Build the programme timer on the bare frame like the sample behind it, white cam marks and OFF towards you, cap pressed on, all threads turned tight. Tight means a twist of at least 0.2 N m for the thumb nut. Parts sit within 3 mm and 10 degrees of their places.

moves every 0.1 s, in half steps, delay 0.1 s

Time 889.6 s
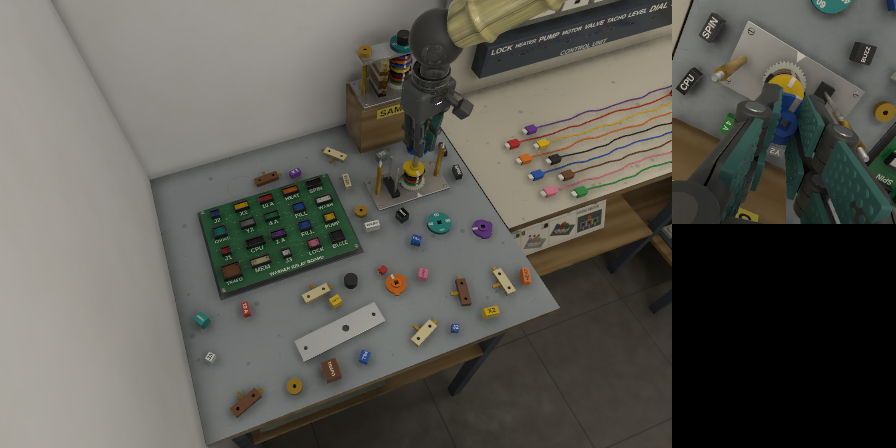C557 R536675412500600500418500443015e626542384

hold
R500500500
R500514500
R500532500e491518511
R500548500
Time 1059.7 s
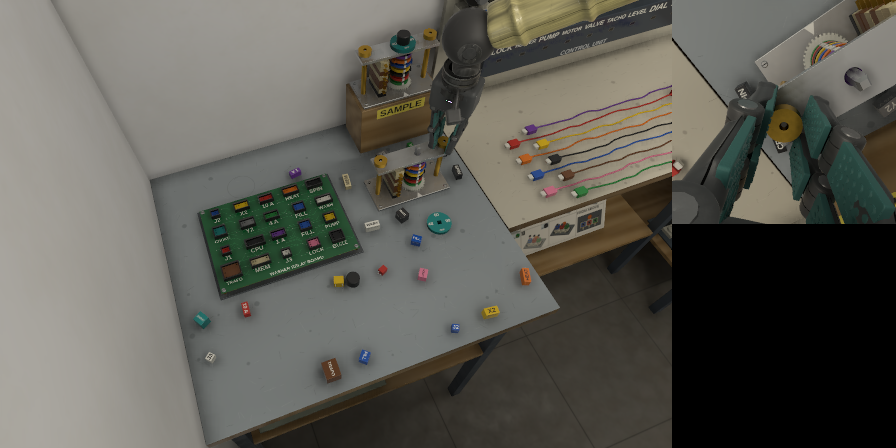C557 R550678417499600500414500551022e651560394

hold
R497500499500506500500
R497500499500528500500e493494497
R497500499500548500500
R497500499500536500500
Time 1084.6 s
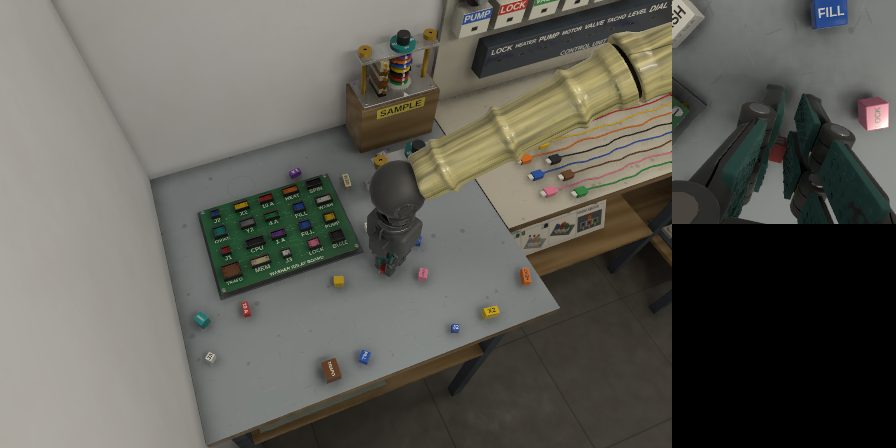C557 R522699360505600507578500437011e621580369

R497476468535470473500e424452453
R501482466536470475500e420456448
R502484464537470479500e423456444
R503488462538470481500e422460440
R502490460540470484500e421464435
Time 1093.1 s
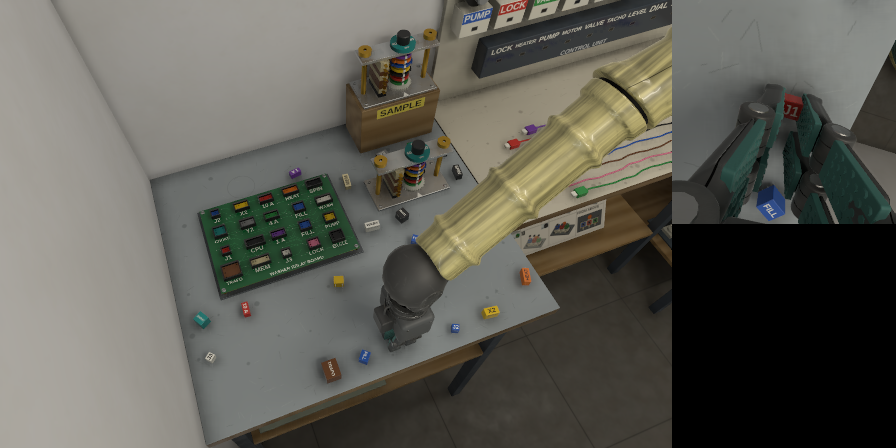C557 R524703325500600500538500408012e614578366

R497458514
R497462541500498500500e528492510
R494478572e533508516
R493492592500498500500e534514518
R495498595500496500500e530516516
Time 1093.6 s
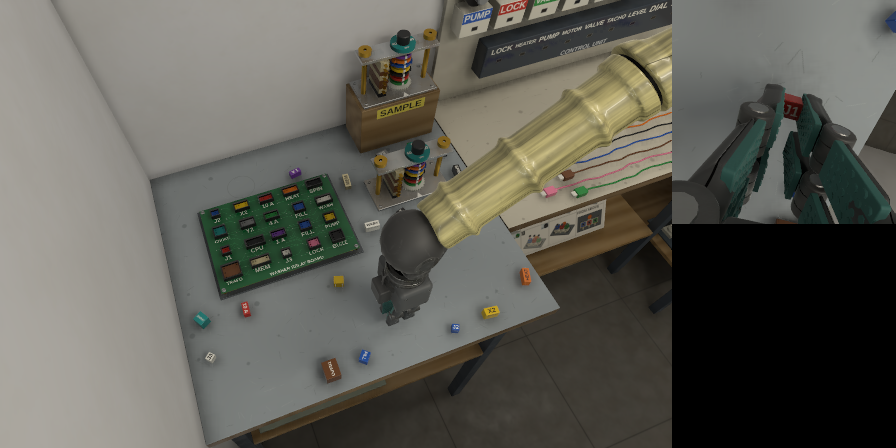C557 R522696342500600500540500408012e622577369

R503498593502496499500e530516516
R511500587502496499500e532514514
R518506580501496502500e535516515
R522516567501496502500e531516513
R516524540e513516508
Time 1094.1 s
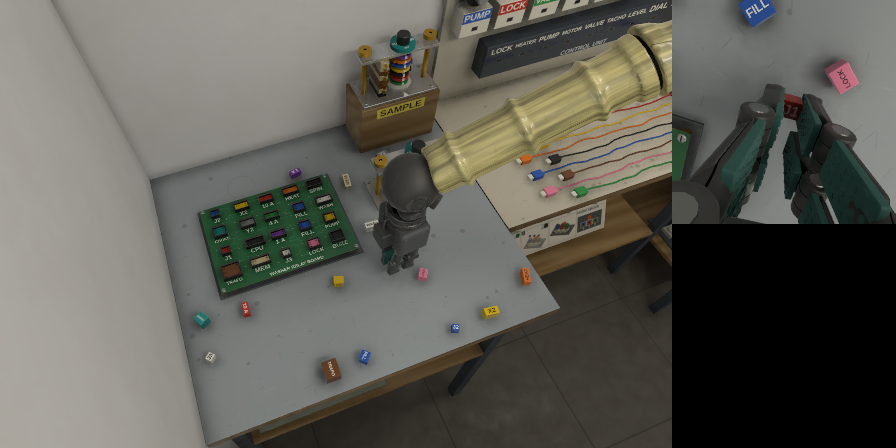C557 R526697363500600500543500410012e631582373

R505530514502498499500e498518504
R500526500e490510500
R499518496e494504499
R501506497
hold
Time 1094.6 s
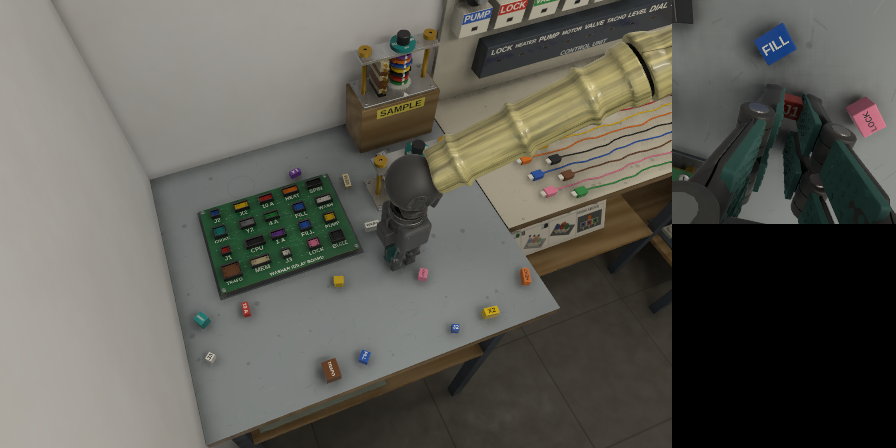C557 R526703365500600500544500410012e630585373

hold
hold
R499500498500500500512
hold
hold
hold
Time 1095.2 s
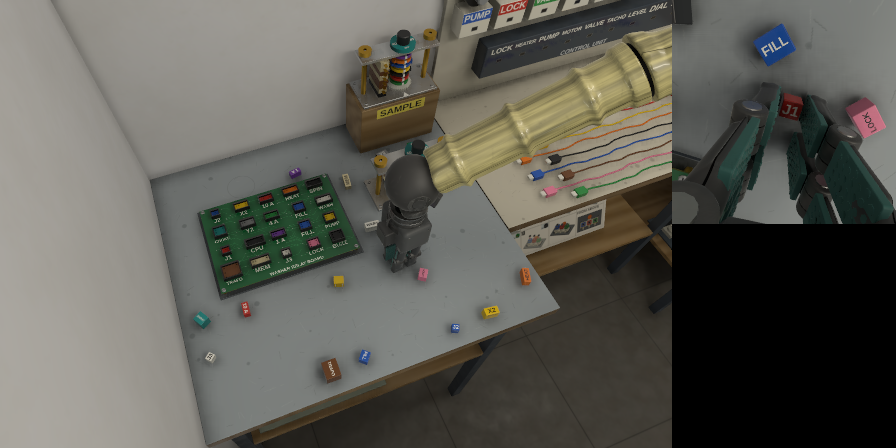C557 R526703365500600500544500410024e629585373

hold
hold
R499472498
R499446498500500500532
R496426498500496500500e520472498
R488426496500486500500e515474497
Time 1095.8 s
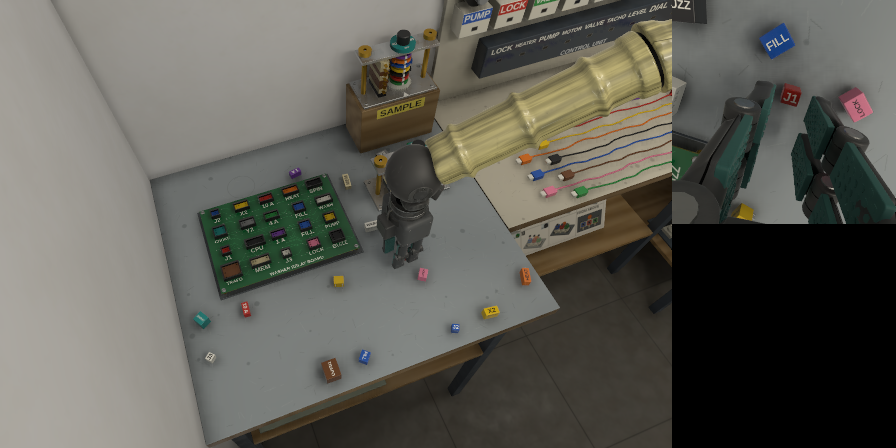C557 R526693364500600500545500411043e632581373

R463446492500458500500e485488493
R439474486500432500500e453504489
R424498482500418500500e437518486
R421510481500414500500e430526483
R424520482500414500500e429532481
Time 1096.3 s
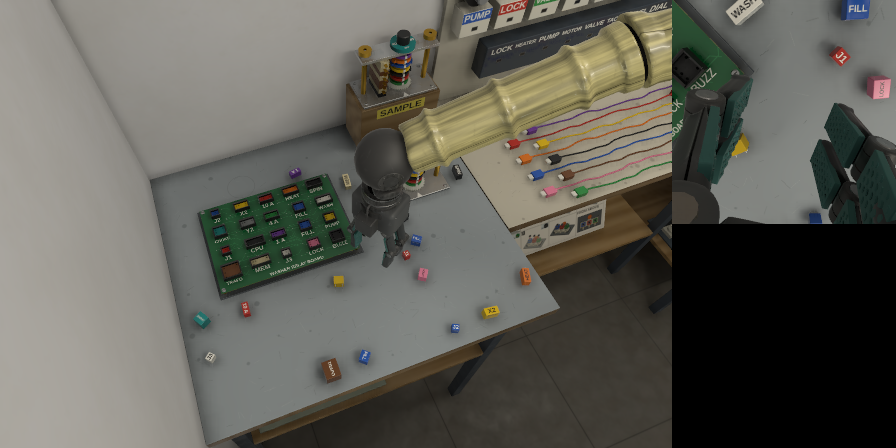C557 R508687360500600500592500461056e620582369

R428522484500418500500e433532481
R441522485500434500500e447528483
R458516488501454502500e465520488
R478508493499476503500
hold
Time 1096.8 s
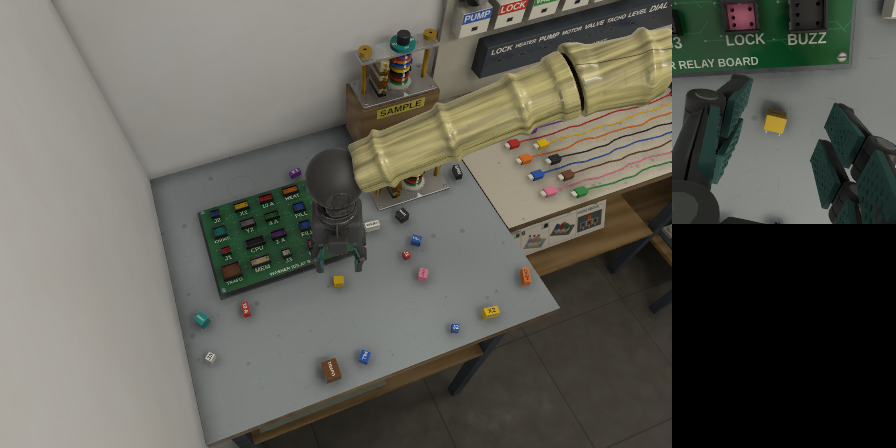C557 R496692358500600500600500505056e607589365

hold
hold
hold
R501498502502500499472
hold
hold
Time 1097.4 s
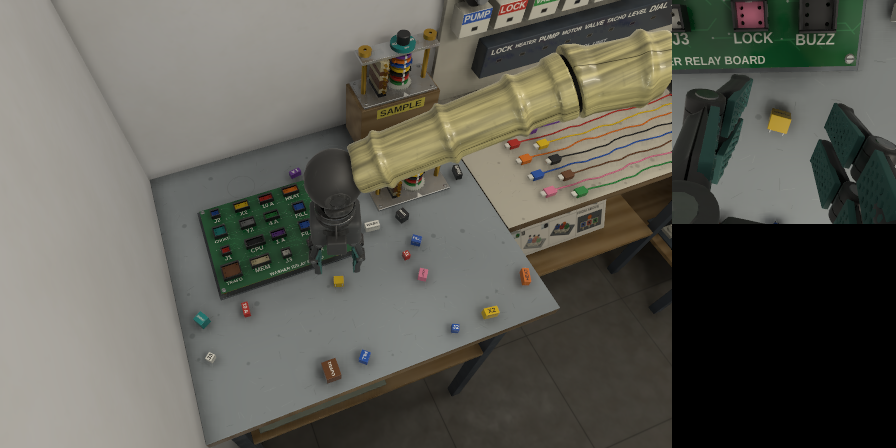C557 R496691358500600500600500506050e607589365

hold
R501502497
R502518496
R502532496
R502538496
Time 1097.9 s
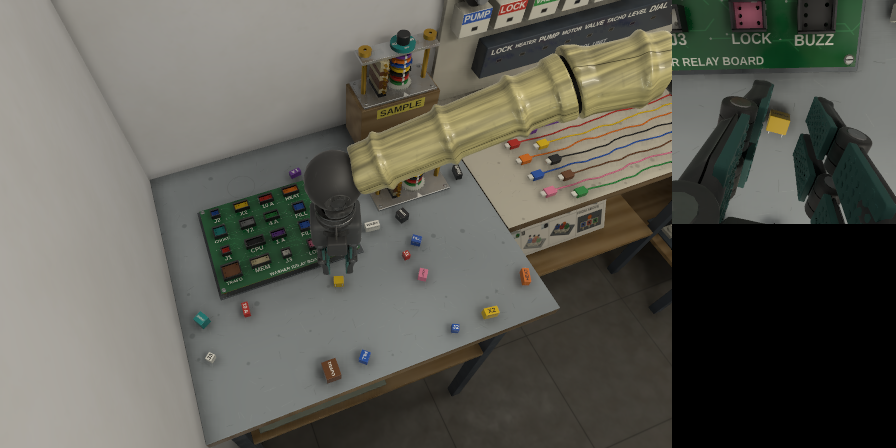C557 R497694358500600500600500506028e606590365

R501536497
R501532497
R502524499e499518503
R500514500
hold
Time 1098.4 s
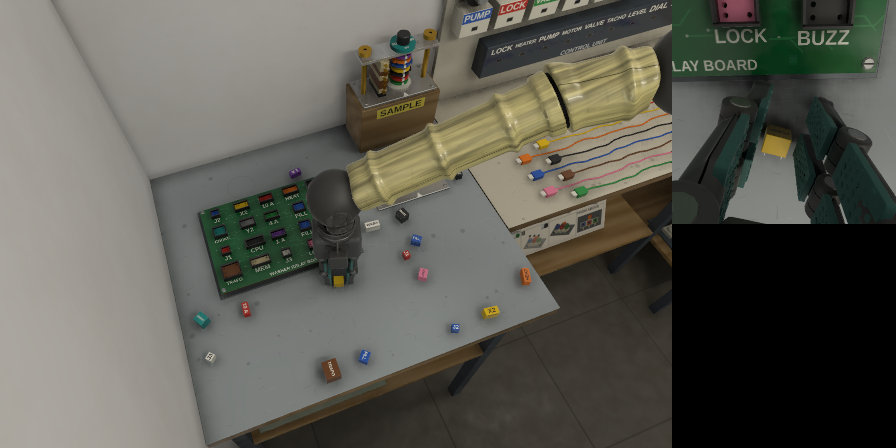C557 R497703357500600500600500506028e605594365

R499500498500500500486
hold
hold
hold
hold
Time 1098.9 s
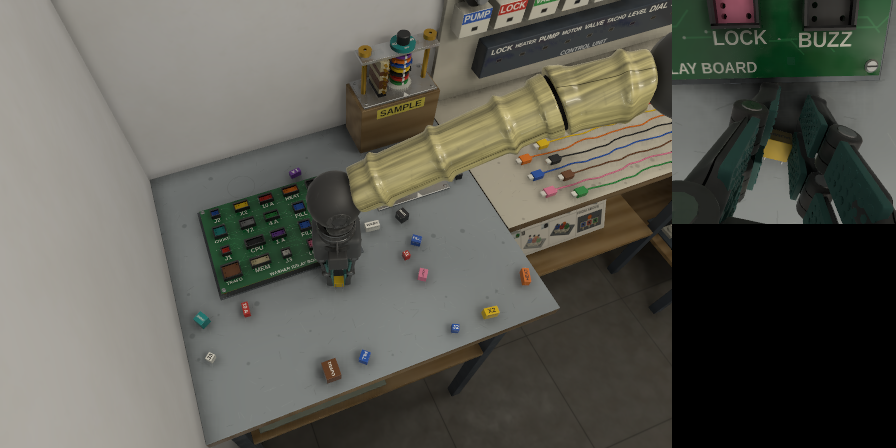C557 R497703357500600500600500506018e605595365

R502500499500500500495
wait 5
R499500498
hold
hold
R504482495506500501500
R509464489514498503500
R517458479528494502500
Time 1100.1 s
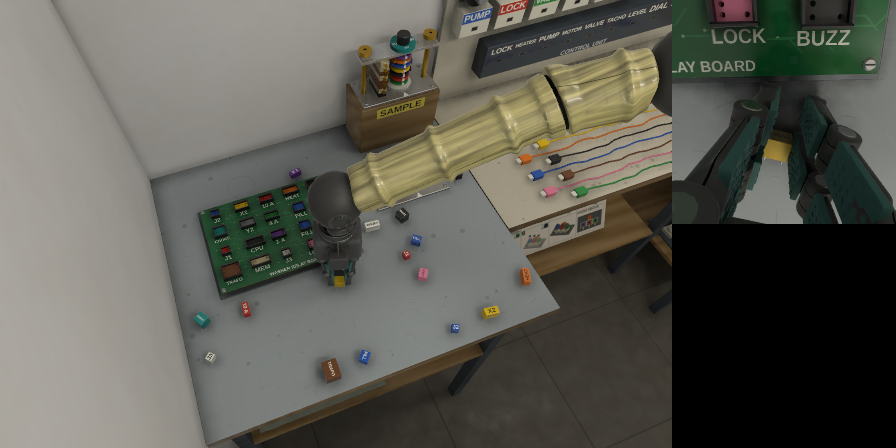C557 R497701357500600503600500506018e606590365

R524468471540492502500e490434478
R528476466546492503500e483434473
R531484464547490504500e474440467
R533488463547490504500e467446462
R532490461545492505500e459456458
